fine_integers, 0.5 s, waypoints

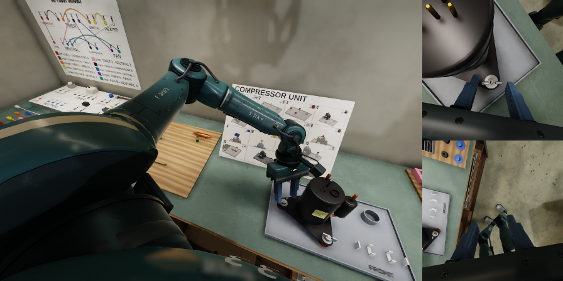R 366 -329 278, -1 0 -100, -57 -82 1, 48. L 454 129 66, -14 -32 -94, -92 40 0, 45. Base. Head 48 41. Camera 86 63 554, 50 56 -66, 75 -67 0
36646,-32896,27792,29924,-9448,-118,4759,45431,12922,6613,15499,-23692,2711,4453,0,0,0,8426,7206

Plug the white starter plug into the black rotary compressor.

36656,-32973,27825,29925,-9449,-113,4841,42395,19694,11180,16783,-23393,2558,4053,10,6,4,8423,7206
